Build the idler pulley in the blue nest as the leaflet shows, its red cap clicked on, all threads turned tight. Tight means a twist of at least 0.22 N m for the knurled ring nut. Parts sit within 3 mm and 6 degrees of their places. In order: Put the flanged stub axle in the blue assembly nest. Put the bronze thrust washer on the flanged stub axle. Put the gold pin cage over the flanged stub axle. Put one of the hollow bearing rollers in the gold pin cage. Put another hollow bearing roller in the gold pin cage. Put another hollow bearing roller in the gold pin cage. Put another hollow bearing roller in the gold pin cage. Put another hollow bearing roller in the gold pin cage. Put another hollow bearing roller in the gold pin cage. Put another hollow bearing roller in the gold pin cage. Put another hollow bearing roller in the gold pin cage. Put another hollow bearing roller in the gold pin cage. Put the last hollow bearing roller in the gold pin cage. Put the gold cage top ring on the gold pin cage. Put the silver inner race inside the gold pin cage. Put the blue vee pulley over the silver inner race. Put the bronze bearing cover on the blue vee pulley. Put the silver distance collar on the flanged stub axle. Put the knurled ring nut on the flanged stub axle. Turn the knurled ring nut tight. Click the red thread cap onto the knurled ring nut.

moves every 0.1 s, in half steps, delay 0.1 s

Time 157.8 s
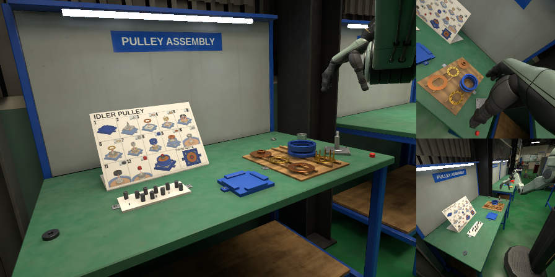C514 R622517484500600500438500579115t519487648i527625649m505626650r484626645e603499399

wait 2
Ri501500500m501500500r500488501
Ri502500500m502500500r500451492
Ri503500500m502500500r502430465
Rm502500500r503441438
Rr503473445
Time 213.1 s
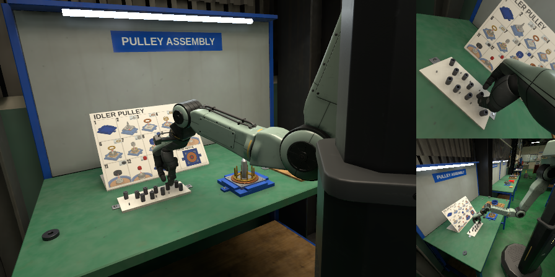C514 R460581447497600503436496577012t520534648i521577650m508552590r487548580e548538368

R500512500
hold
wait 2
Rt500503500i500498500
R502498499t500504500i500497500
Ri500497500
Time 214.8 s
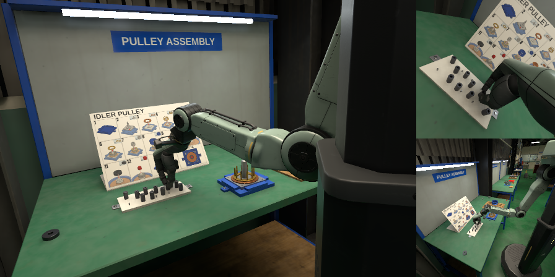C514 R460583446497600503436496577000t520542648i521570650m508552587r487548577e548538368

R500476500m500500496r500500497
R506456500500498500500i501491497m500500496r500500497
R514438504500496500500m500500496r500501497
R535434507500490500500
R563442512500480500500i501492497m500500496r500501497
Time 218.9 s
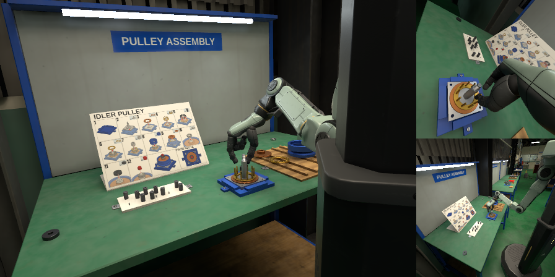C514 R524572460495600501402495517010t519536648i521577650m509552582r487548574e568539377

R496454498500502500500m500500503r500500504
R478434493502510499500m499500503
R457426484505520496500t500499500m499500503
R433440473506526495500m500500503
R413462466506530495500m500500503
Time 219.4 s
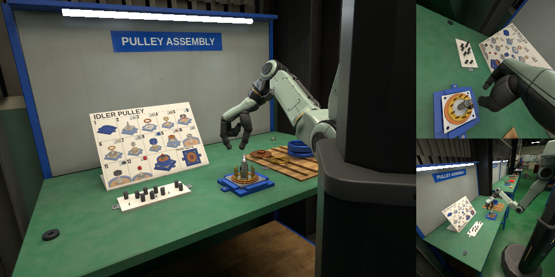C514 R517556457498600504404497528011t519535648i521578650m508552586r487548579e566539378

R406484464506532495500m500500503
R406498467506534495500m500501502
R412510467509534495500
R415514467509534495500
R415520467507534496500
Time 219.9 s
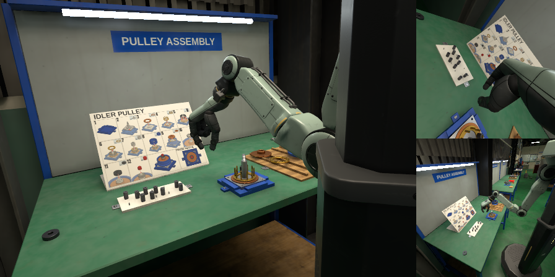C514 R492554448506599510418499557011t519535648i521578650m508552589r487548579e559540368

R416526469507534496500
R416532469509534495500
R413534469509534495500
R412540467508532494500
R410546468506530495500
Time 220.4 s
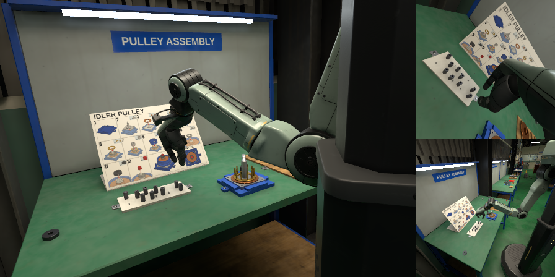C514 R469562439515598513441498580011t519535648i521578650m508552589r487548579e549539364

R414552470506526498500
R424556472506522498500
R449556480504512499500
R473552489501504502500
R492544496
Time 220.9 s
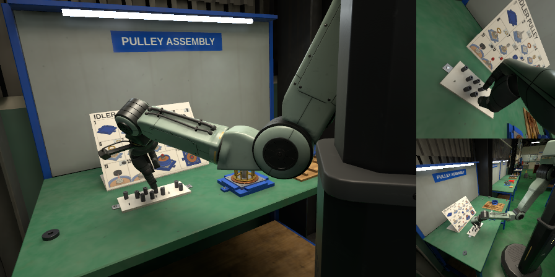C514 R450577432521597515457496590011t519535648i521578650m508552589r487548579e533534364

R500530500
R503516500
hold
hold
hold
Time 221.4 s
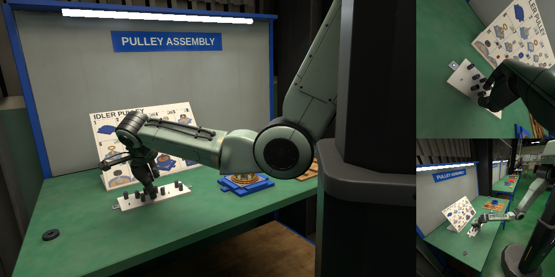C514 R449583431521597515457496590011t519535648i521578650m508552589r487548579e533534363

Rt500502500i500498500
Rt500503500i500496500
hold
Rt500503500i501496500
Ri501496500
Rt500503500i501496500
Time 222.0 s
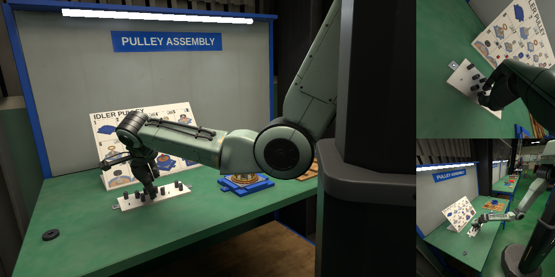C514 R449583431521597514457496590005t520538648i521573650m508552589r487548579e533534363

Ri500496500
Rt500503500i500496500
Rt500501500i500498499
Rt501505499i501495498m500500498r500500498
Rt501508497i501493497m500500496r500500496
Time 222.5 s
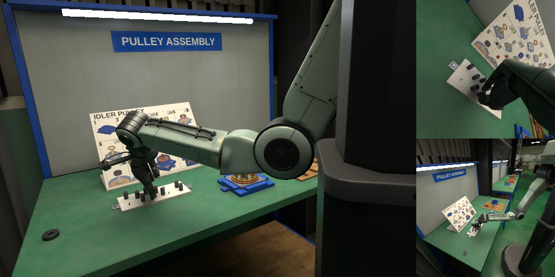C514 R449583431520597514457496590003t520539649i522570650m508552589r487548579e533534363

hold
R501490502t500508498i501492498m500500496r500500496
R501472502m500500496r500500497
R507450502500502500500m500500496r500500497
R518432506500506500500t501509498i501491497m500500496r500501497
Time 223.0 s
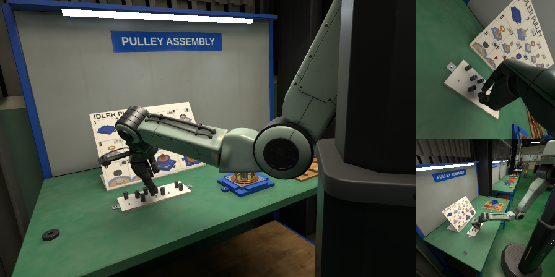C514 R450579432520597514457496590001t519541648i522569650m508553583r487548573e533534363

R541430515500512500500t502510497m500500496r500501497
R569442526499520498500r500501497
R588456533499526498500m500500497r500501497
R596468536499530498500
R600478538500532497500m500501498r500502498
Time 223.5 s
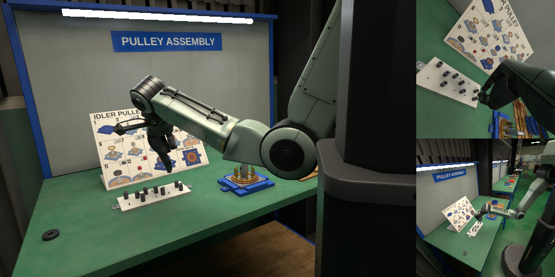C514 R466563438522597510473496596001t519541648i522569650m508553578r487550569e537535365

R600486538500534497500
R600492538500536497500
R602498540502536499500
R602502540502532499500
R603508538499530498500
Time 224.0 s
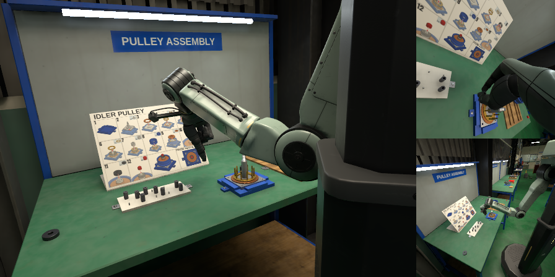C514 R494560448524597503505496600001t519541648i522569650m508554576r487552567e545538367

R599514537500528497500
R591520533500522497500
R572528526502514499500
R541532515502506499500
R518526506
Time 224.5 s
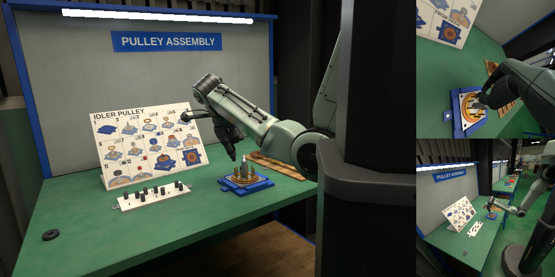C514 R517566457524597498525496597001t519541648i522569650m508554576r487552567e553539368

R504514502
hold
R500500500
hold
R501502502
R503508503
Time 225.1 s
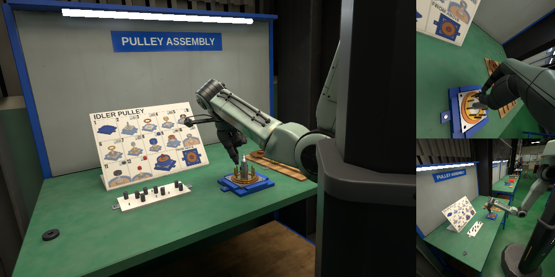C514 R519568457525597498525496597001t519541648i522569650m508554576r487552567e555540367

R503512503
R501514502
R500512500
R500506500
hold
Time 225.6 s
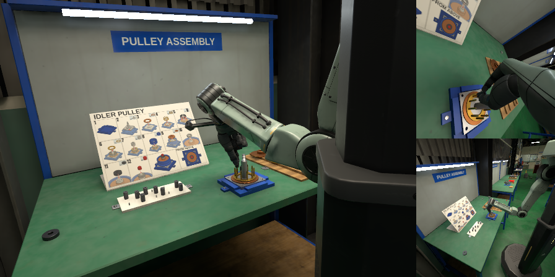C514 R519571458525597498525496597001t519541648i522569650m508554576r487552567e555540366

hold
Rt501505499i501495499
Rt500501500i500499500
Rt500499500i500501500
hold
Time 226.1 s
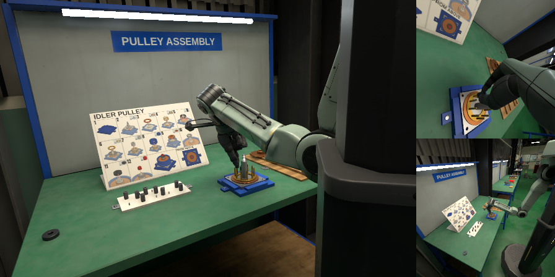C514 R519571458525597498525496597002t519540648i522569650m508554576r487552567e555540366

Rt500499500i500501500
Rt500499500i500501500
Rt500495500i499505500m500500501r500500501
Rt500495500i499507500m500501504r500498506
Rm500500506r500497508
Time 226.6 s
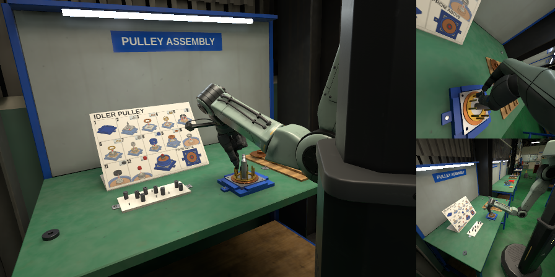C514 R519571458525597498525496597006t519538648i521572650m508554576r487552567e555540366

Rt500499500m500496507r500497508
Rm499498507r500499506
Rm499500506r500500504
R499488498m500502504
R494466500m500500503
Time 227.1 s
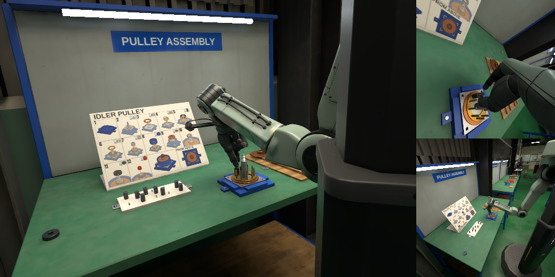C514 R519571458525597498525496597012t519534648i521578650m508552586r487548578e555540366

R476454497m500500502r500500501
R447454493
R420468489
R403484488
R399498486
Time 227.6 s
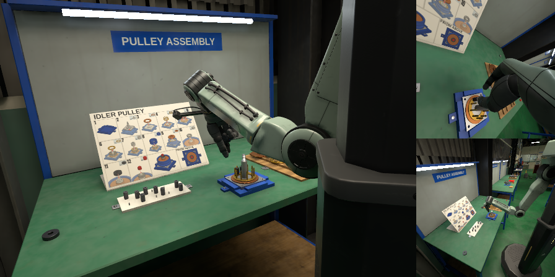C514 R508561456525597498525495597012t519534648i521578650m508552590r487548580e547537371

R399508486
R401518485
R402528486
R409540488
R417552489
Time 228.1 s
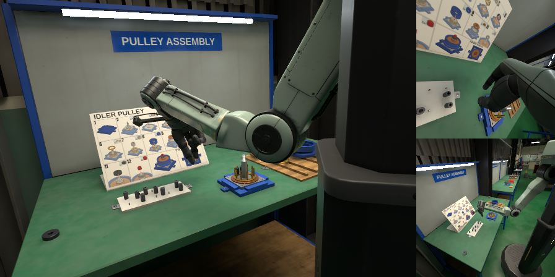C514 R480565452526597498525495597012t519534648i521578650m508552590r487548580e530530375

R437558491
R466558494
R490552498
R500538500
R503524500
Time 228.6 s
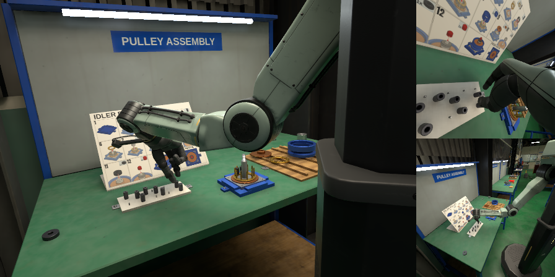C514 R466580450526597498525496597012t519534648i521578650m508552590r487548580e521525377

hold
hold
hold
hold
Rt500501500i500497500
Rt500504500i500494500
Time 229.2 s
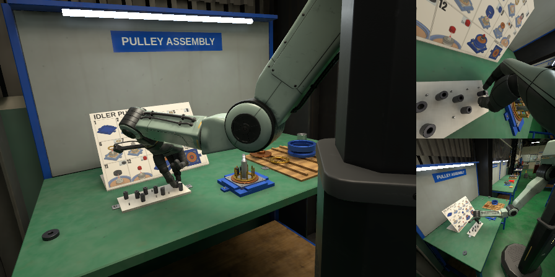C514 R466583450525597498525496597012t519534648i521578650m508552590r487548580e522525376

hold
Rt500504501i501494500
Rt500503500i501494500
Rt500504500i501494500
Rt500501500i500498500
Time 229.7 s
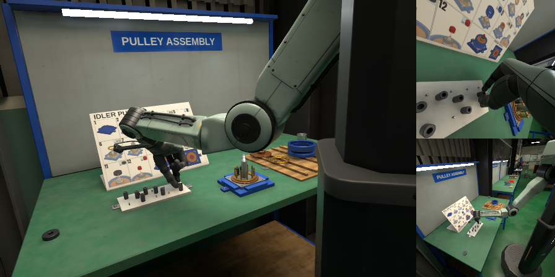C514 R466583450525597498525496597003t519539649i522570651m508552590r487548580e522525376

Rt501505499i501495498m500500499r500500499
Rt501509497i501492496m500500496r500500497
Rt501512496i501489496r500500496
R500498500t501511497m500500496
R500484500i502490497m500500496r500500497
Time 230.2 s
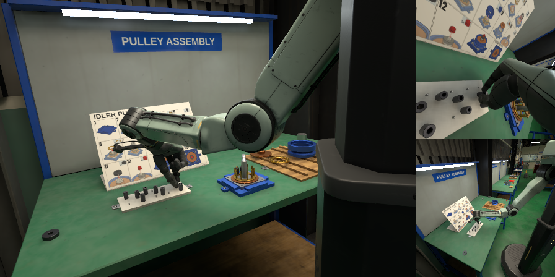C514 R466583450525597498525496597001t519541648i522568650m508553586r487549576e522525376

R503466500m500500496r500500497
R508450501m500500496r500500497
R520438502m500500496r500501497
R544436502500498500500m500500496r500501497
R571444503500496500500
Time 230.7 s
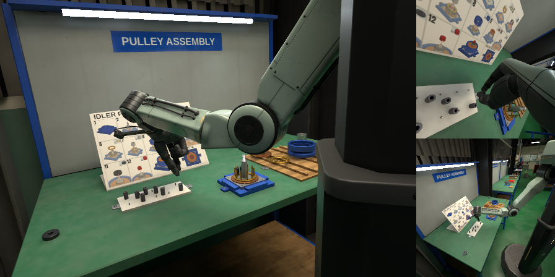C514 R469570450525597498524495597001t519541648i522568650m508553580r487549572e524526376

R585456504499494498500m500501497r500501497
R592466503499494498500
R595476504499494498500
R596484505500496497500r500502499
R597494507502496499500
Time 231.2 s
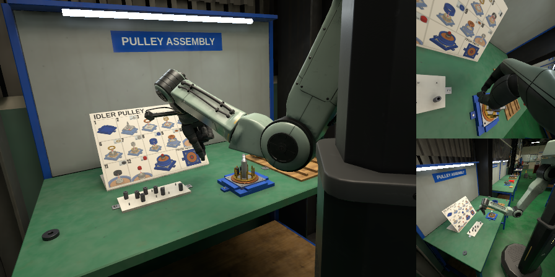C514 R493560452524597499519496598001t519541648i522568650m508554576r487550568e539535372

R596504505500494500500
R585520504
R568532503500498497500
R538538502
R514534501
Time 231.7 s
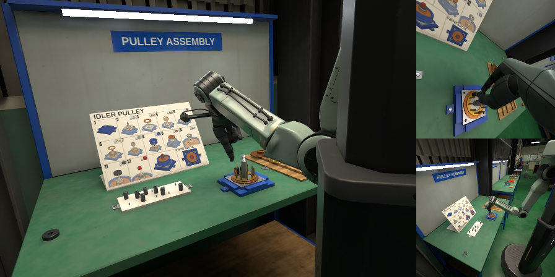C514 R516564453525597500515496599001t519541648i522568650m508554576r487552568e555540365

R503520500
hold
hold
hold
R503506500
R503514500
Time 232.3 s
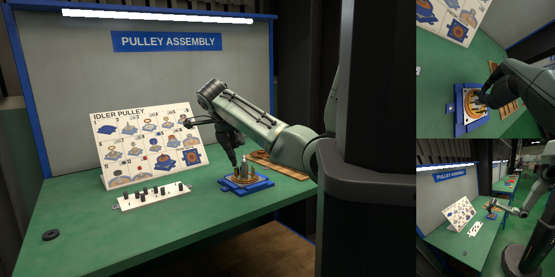C514 R517568453525597500515496599001t519541648i522568650m508554576r487552568e557541363

R501516502
R500514500
hold
R500502500
hold
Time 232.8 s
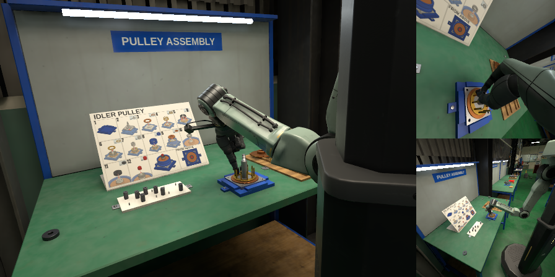C514 R517572453525597500515496599001t519541648i522568650m508554576r487552568e558541362

hold
Rt502507498i501492497
Rt500502499i500497499
Rt500499500i500501500
hold
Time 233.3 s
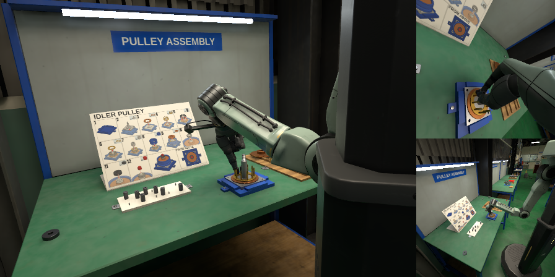C514 R517572453525597500515496599002t520540649i522568650m508554576r487552568e558541362

Ri500501500
Rt500499500i500501500
Rt500497500i500503500
Rt500493500i499508500m500499503r500498503
Rt500495500m500497505r500497507
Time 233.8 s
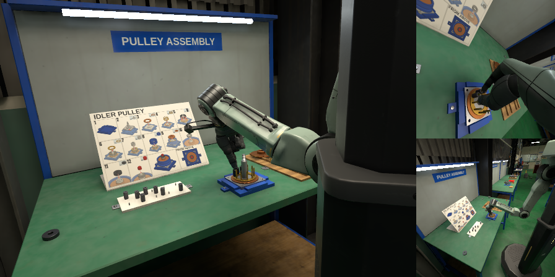C514 R517571453525597500515496599007t519537649i522572650m508554576r487552568e558541362

Rt500498500m500499509r500497508
R500498500t500501500i499501500m500501506r500499507
R499480498m500500504r500499505
R490462498m500500503
R466456494m500500503r500500502
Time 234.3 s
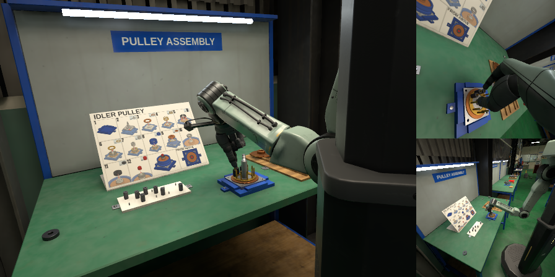C514 R517568453525597500515496599012t519534649i521578651m508552585r487548578e557541362

R443462488m500500503
R420478484m500500503
R409492483
R406506482
R408516481
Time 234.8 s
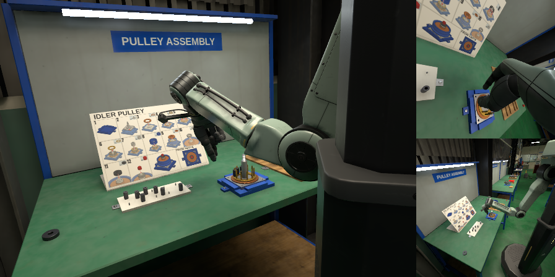C514 R497562449525597501516495599012t519534649i521578650m508552590r487549580e547538368

R409524483
R412532483
R423544484
R439554486
R462556493
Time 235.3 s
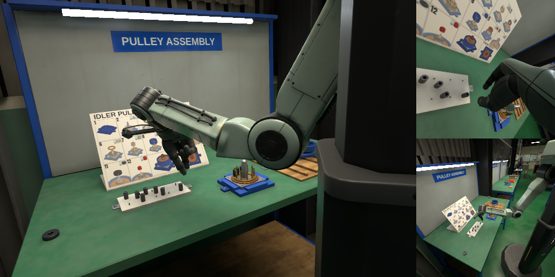C514 R474572444526597500516495599012t519534649i521578650m508552590r487549580e532532370

R487550498
R500540500
R503528500
R502514499
hold
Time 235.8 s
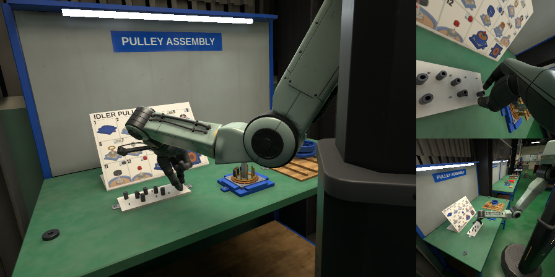C514 R471583443525597500515496599012t519534649i521578650m508552590r487549580e530531370

R500500500
hold
Rt500502500i500497500
R501498502t500505500i501494500
Ri501493500
Rt500505500i501493500
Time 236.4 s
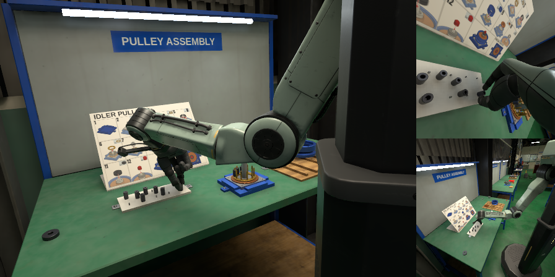C514 R471583444525597500515496599007t520537649i521574651m508552590r487549580e530531370

Rt500504500i501494500
Rt500504500i501493500
Rt500503499i500496498m500500499
Rt501507498i501493497m500500497r500500498
Rt501511496i501489495m500499496r500500496
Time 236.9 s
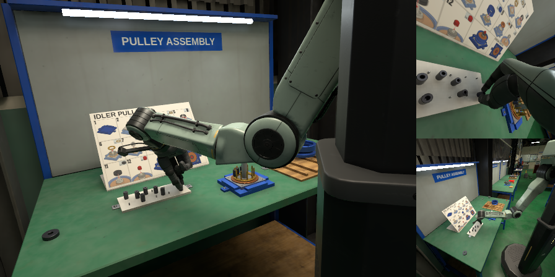C514 R471583444525597500515496599002t519540649i521569651m508552589r487549580e530531370

Ri502490497m500500496
R500498500t501511497i502489497m500500496r500500496
R500484500m500500496r500500497
R501466502m500500496r500500497
R508450501500496500500m500500496r500501497
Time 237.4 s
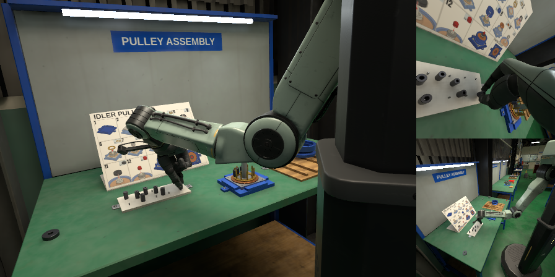C514 R471580444525597500515496599000t519541648i522568651m508552583r487549574e530531370

R520438502500492500500
R541440502500484500500m500500496r500501497
R561448504500478500500
R575458505500472500500m500501498r500501497
R580468505499468498500
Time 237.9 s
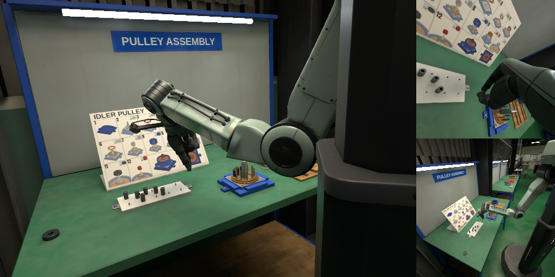C514 R481565445524597504501495600000t519541649i522568651m508552577r487550569e538535368

R582476504499468498500m500502499r500501498
R580482505502468499500
R585492507502468499500
R589500506500468500500
R583512505500472500500
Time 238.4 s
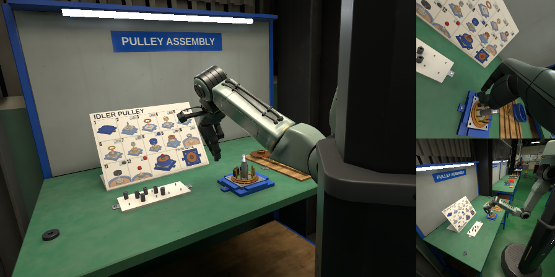C514 R504560447522597512470496595002t519541649i522568651m508554576r487551567e558542360

R572528505500478500500
R547536502500488500500
R520536502
R504524502
hold
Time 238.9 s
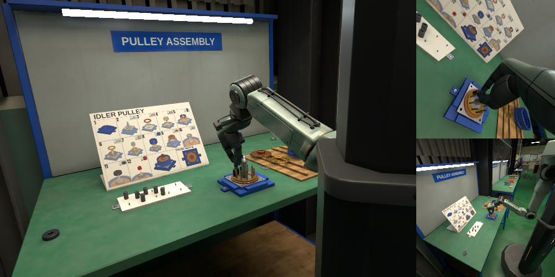C514 R517568448520597514457496590002t519541649i522568651m508554576r487551567e570544350

R500500500
hold
Rt502510497r500501500
R500504500
R500512500
R500514500
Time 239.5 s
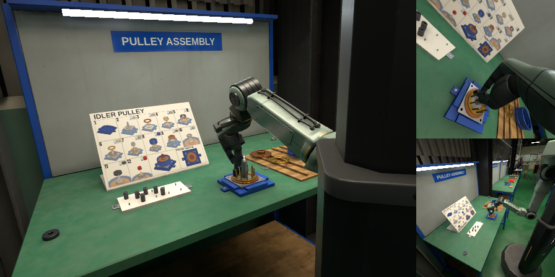C514 R517568448520597514457495590002t520541648i522568651m508554576r487552567e570544349

R500514500
R502510499
hold
hold
Rt502509498i501491497
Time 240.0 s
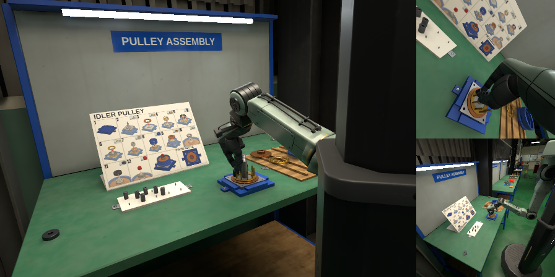C514 R517571448520597514457496590002t520541648i522568651m508554576r487552567e571544349

Rt501504499i501496499
Rt500499500i500501500
hold
Rt500499500i500501500
hold
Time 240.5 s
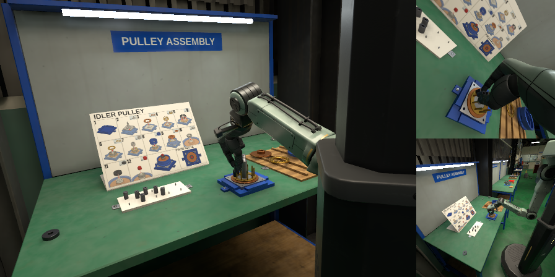C514 R518571448520597514457495590004t520539649i522570651m508554576r487552567e571544349

Rt500498500i500502500
Rt500494500i499507499m500500502r500499502
Ri499508499m500498505r500497507
Rt500497500m500498509r500497508
Ri499502500m500500506r500498508
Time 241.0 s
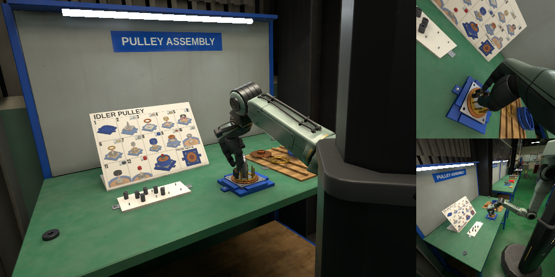C514 R518571448520597514457495590012t520534649i521576650m508554578r487550570e571544349

Rt500501500m500501505r500499506
Rm500500503
R497482500m500500503r500500502
R492460499m499500503
R471452496500502500500
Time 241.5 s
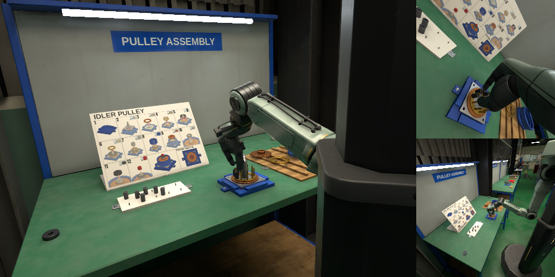C514 R517570448520597514457495590012t520534649i521578650m508553587r487548579e571544349

R443452491499506498500m500500502
R419464488499512498500
R403480485500514500500
R399494483500514500500
R402502483500514500500
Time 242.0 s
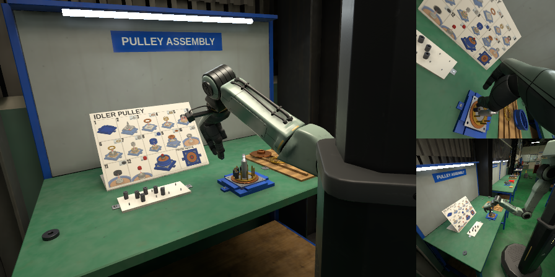C514 R500559445521597513464495593012t520534649i521578650m508553589r487548579e559542358

R402512483500514500500
R402518483500514500500
R403526485500514500500
R406534485498514501500
R417546486498512501500
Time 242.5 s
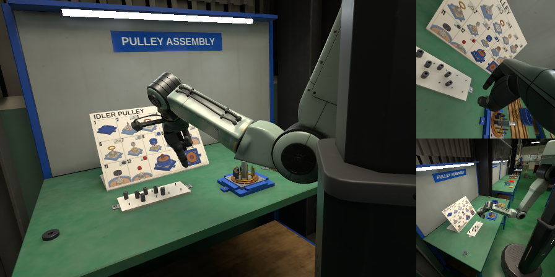C514 R473563440524597510478495597012t520534649i521578650m508553589r487548579e540537365

R430558489501510502500
R455560493
R479556497
R494546500
R502534499
